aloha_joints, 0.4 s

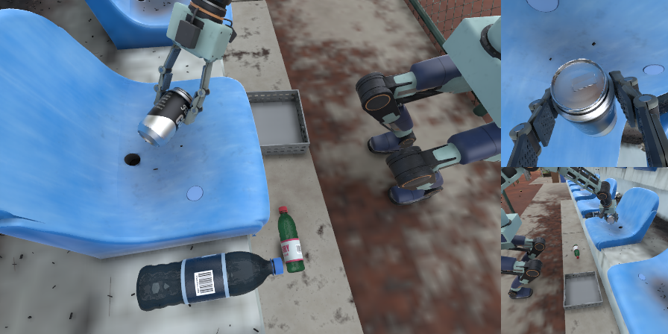R joints 15 59 14 62 28 38 -83, 796 27 603, 46 41 -79, -77 62 -13, 63. Torso joints 32. Camera 712 409 1049, -10 -44 -89, -99 16 3
[0.261, 1.022, 0.244, 1.089, 0.496, 0.668, -1.449, 0.46, 0.032]

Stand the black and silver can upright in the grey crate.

[0.273, 0.985, 0.240, 1.130, 0.477, 0.670, -1.476, 0.44, 0.032]
